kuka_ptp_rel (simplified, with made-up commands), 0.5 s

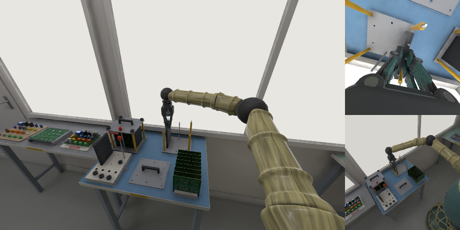R joints 102 33 76 74 102 86 -115, 906 -201 1044, -2 -1 -100, 43 90 -2, 12. Torso joints 679. Base. Camera 138 -25 1554, 85 -23 -48, -26 -97 0

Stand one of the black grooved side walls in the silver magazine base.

PTP_REL {A1 -0.26, A2 0.06, A3 -0.12, A4 0.13, A5 -0.14, A6 -0.34, A7 0.05}
GRIP(0.2)
